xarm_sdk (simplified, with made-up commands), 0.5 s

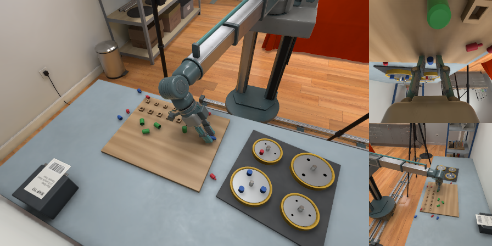R 927 -53 31, -6 50 -87, -99 -12 0, 25. Base. Camera 1369 97 633, -58 -32 -75, -41 91 -7
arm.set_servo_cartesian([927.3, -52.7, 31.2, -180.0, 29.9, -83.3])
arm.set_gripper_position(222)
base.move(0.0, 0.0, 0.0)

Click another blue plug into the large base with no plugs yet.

arm.set_servo_cartesian([927.8, -52.5, 31.3, -180.0, 29.9, -83.3])
arm.set_gripper_position(0)
base.move(0.0, 0.2, 0.0)
